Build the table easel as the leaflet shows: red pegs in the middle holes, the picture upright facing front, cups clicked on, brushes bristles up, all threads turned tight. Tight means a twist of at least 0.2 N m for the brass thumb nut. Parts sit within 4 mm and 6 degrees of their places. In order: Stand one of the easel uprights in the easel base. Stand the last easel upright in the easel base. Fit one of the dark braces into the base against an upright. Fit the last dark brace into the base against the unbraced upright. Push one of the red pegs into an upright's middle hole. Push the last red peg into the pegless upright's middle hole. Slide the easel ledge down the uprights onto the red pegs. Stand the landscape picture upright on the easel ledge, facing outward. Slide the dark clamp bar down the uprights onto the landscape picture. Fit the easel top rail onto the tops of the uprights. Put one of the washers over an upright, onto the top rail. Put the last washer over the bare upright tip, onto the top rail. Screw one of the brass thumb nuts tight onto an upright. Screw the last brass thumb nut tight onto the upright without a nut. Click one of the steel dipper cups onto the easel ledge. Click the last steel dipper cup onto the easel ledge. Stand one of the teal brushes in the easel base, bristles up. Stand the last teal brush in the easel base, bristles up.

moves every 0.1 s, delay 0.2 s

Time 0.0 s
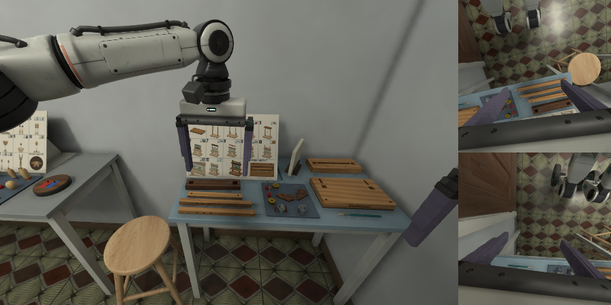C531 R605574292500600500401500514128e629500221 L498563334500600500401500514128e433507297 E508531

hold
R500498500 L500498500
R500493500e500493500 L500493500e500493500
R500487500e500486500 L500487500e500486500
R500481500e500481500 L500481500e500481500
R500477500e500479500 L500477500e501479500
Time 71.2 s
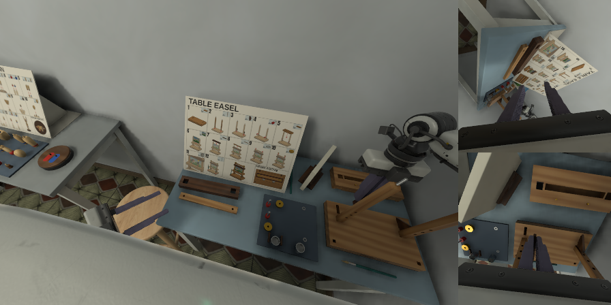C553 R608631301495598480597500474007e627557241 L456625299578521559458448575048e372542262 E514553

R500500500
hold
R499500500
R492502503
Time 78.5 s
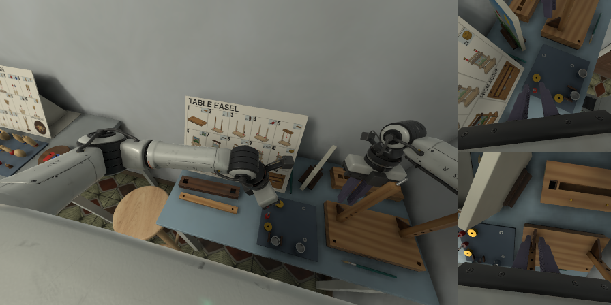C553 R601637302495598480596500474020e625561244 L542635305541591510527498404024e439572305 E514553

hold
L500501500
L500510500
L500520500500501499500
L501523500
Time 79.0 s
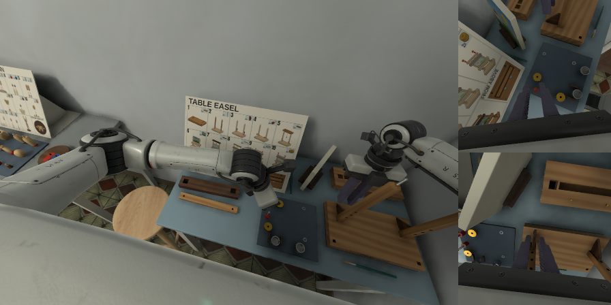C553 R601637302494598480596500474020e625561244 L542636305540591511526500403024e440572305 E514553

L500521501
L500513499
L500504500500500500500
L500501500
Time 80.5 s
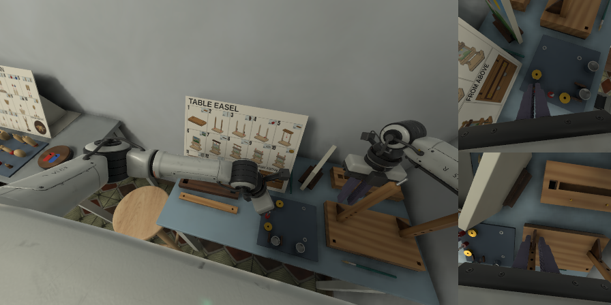C553 R601636302494598481597501474020e625561244 L542646305541591511525500403005e439576302 E514553

R482478515511500512503 L497479499488496494500
R477474518512500513500 L494480500485495492500
R472472519512499513504 L491481500485495492500
R469473518512499513500 L488481501485495492500
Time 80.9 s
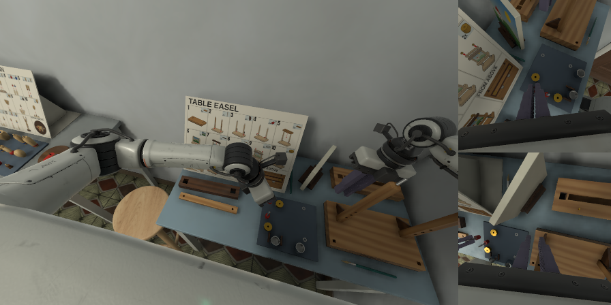C553 R594628308478597497595521476020e628559238 L541635305547588501529486405005e435572304 E514553

R466474517512499513500 L485481503484495491500
R462474515512500513500 L482482504484495491500
R458474512512500513503 L480483504485495492500
R455476509512499513500 L480484505485495492500
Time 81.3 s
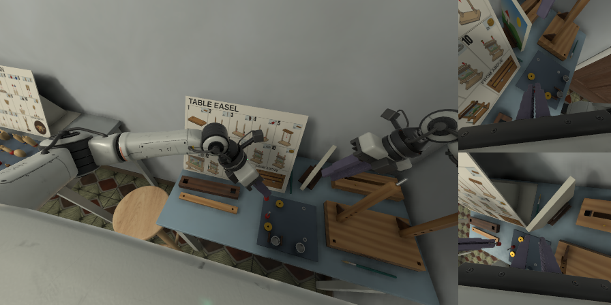C553 R580615316459590515589543484024e630559235 L535626306558580485533460415005e423571303 E514553

R453479506512499513500 L479484505485495492500
R451482501512499513500 L477484506484495492500
R451484497512500513500 L476484506484495492500
R451488493512500514500 L476484506485495492500
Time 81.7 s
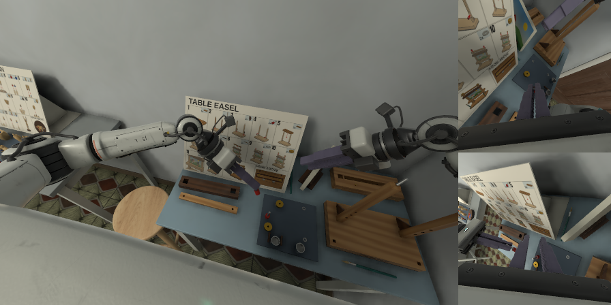C553 R560605319443576530579561494027e630561232 L525619308569567473533438429005e411570298 E514553

R451491490512499514500 L476485507485495492500
R453493488512499513500 L477485507484495492500
R456496487512499513500 L478485506484495492500
R458498485512499513500 L480486506485495492500
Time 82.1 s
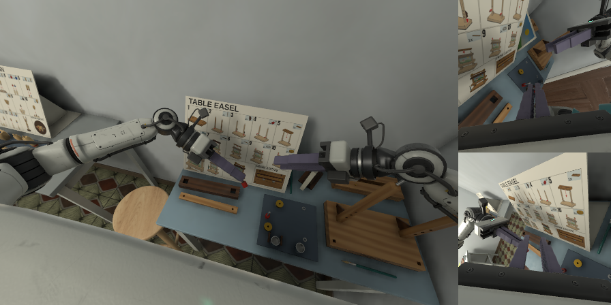C553 R538600316429557541565576508027e628568227 L514612312579550465529419449005e402570291 E514553

R460499485512499513500 L481487506485494491500
R464500487512499513500 L482488506485494491500
R468500489512499513500 L484489506485495492500
R477500494510500512500 L488490505485496492500
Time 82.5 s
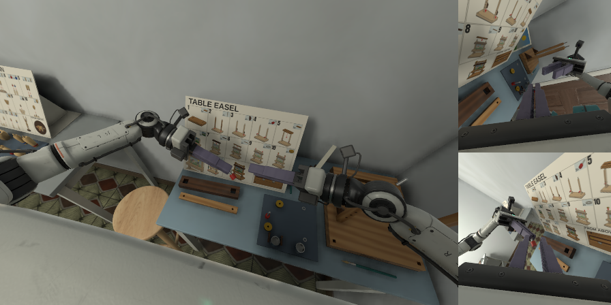C553 R519599310419533549549584524027e623578220 L505606314587531463521406473005e397570286 E514553

R485500498508500509500 L490492504485495492500
R493499500505500505500 L494494503486495493500
Re496503498 L497496502488496494500
R500500500501500500500 L499498500494498496500
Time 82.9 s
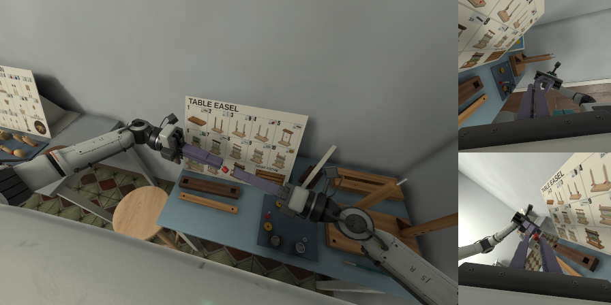C553 R510599308416513552535586536027e615587215 L500602317593511465511401496005e395573282 E514553

hold
L500500500500500500500
hold
R499501501
R494502505
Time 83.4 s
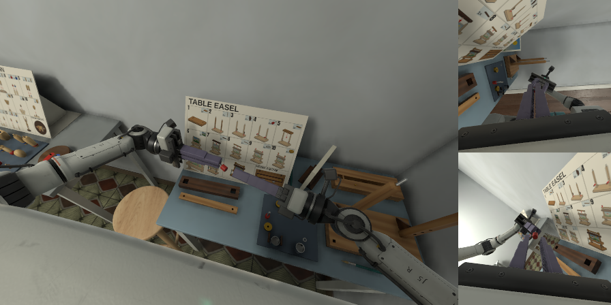C553 R510599308416512552535586537027e614589214 L499601317594504467506400505005e395575280 E514553

R488503508
R486502509
R488502508
R488502507500499500500
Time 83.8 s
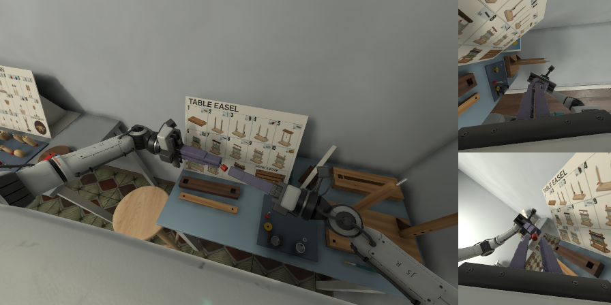C553 R507600310415512552535586537027e612590217 L499601317594504467506400505005e395575280 E514553

R489502507
R493501504
hold
hold
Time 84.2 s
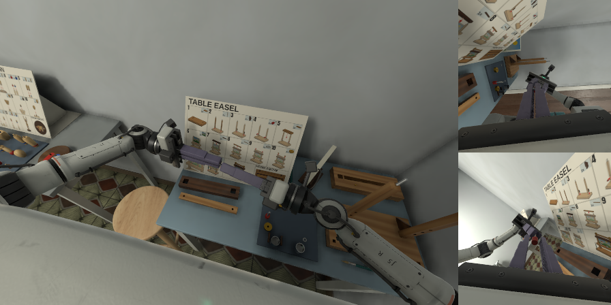C553 R501601313415512551534586537027e609592222 L499601317594504467506400505005e395575280 E514553

R500500500500500500473
R500500500
hold
hold
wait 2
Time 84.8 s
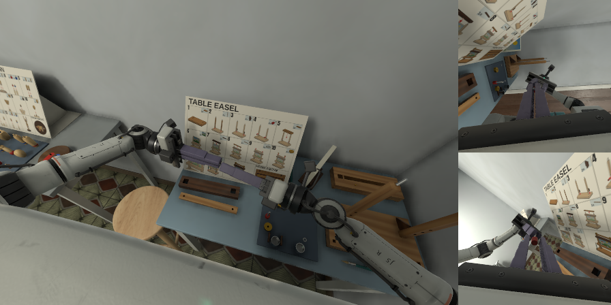C553 R501601313415512551535586537015e609592223 L499601317594504467506400505005e395575280 E514553

hold
hold
L500500500500500500525
hold
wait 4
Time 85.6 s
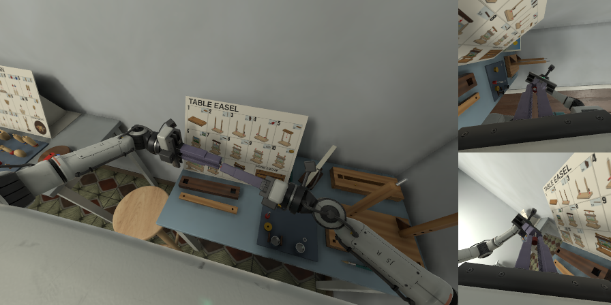C553 R501601313415512551535586537014e609592223 L499601317594504467506400505022e395575280 E514553

L494500502
L483499505
R503500498499502503500 L476499508
R508501496498504507500 L474499509
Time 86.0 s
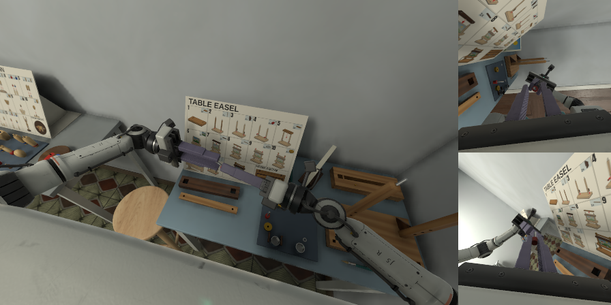C553 R501601313415512551535586537014e609592223 L497601318594504467506400505030e395574280 E514553

R517504492497506511500 L480498507
R529508485496508514500 L491499503
R539511480497510514500
R543512478498510512500
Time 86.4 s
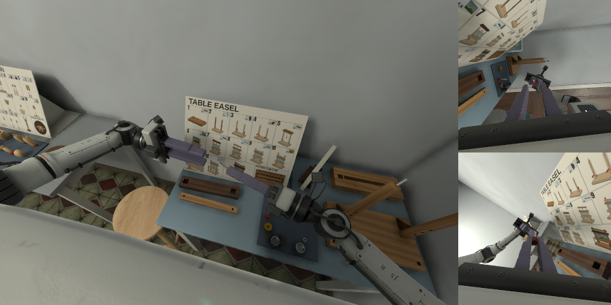C553 R505602311417505556528590533014e606595213 L488600321594504467506400505030e393572280 E514553

R545514477497510511500
R545514477497510510500
R544514477498509509500
R544515478498509508500
